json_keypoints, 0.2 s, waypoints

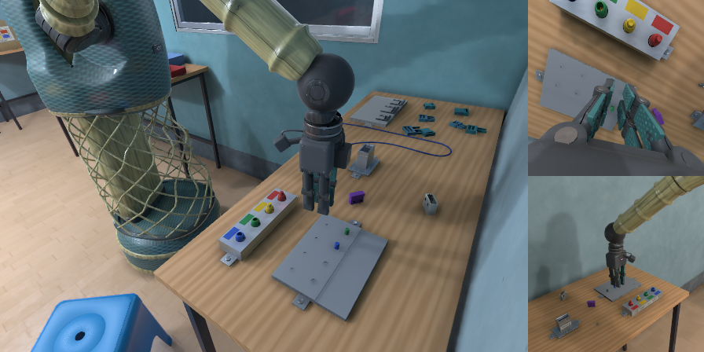R 853 -560 87, -1 0 -100, 24 97 0, 17. Camera 888 -1018 465, -25 78 -57, 96 25 -7
{"arm": {"points": [853.8, -560.4, 207.1, 848.5, -578.4, 87.2, 857.4, -542.1, 87.1]}}

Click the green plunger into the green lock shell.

{"arm": {"points": [919.3, -568.1, 190.2, 914.3, -586.3, 70.3, 924.9, -550.4, 70.2]}}
